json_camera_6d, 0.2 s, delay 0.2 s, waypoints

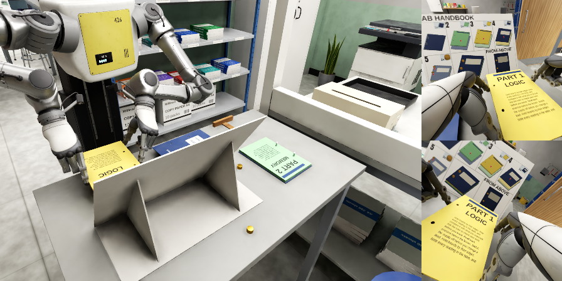R -374 83 760, 2 81 59, 57 47 -68, 74, tips 8 -12 132, 16 109 135, 7 47 81, -11 43 72. L -251 33 842, -45 87 18, -65 -46 60, 74, tips 8 12 132, 16 -109 135, 6 -47 81, -11 -43 71. Base. Camera 565, 4 -84 -55
{"right": {"position": [-0.374, 0.083, 0.760], "rotation": [0.823, -0.349, 0.448, 0.567, 0.471, -0.675], "gripper": 0.074, "thumb": [0.008, -0.012, 0.132], "index": [0.016, 0.109, 0.135], "middle": [0.007, 0.047, 0.081], "ring": [-0.011, 0.043, 0.072]}, "left": {"position": [-0.251, 0.033, 0.842], "rotation": [-0.609, -0.148, -0.779, -0.654, -0.462, 0.599], "gripper": 0.074, "thumb": [0.008, 0.012, 0.132], "index": [0.016, -0.109, 0.135], "middle": [0.006, -0.047, 0.081], "ring": [-0.011, -0.043, 0.071]}, "base": [0.000, 0.000, 0.000]}

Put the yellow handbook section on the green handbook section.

{"right": {"position": [-0.354, 0.072, 0.777], "rotation": [0.824, -0.353, 0.443, 0.566, 0.472, -0.676], "gripper": 0.059, "thumb": [0.009, -0.006, 0.134], "index": [0.021, 0.099, 0.138], "middle": [0.006, 0.047, 0.081], "ring": [-0.011, 0.043, 0.072]}, "left": {"position": [-0.231, 0.029, 0.851], "rotation": [-0.605, -0.155, -0.781, -0.656, -0.460, 0.599], "gripper": 0.060, "thumb": [0.009, 0.004, 0.134], "index": [0.020, -0.099, 0.138], "middle": [0.006, -0.047, 0.081], "ring": [-0.010, -0.043, 0.071]}, "base": [-0.001, 0.000, 0.001]}
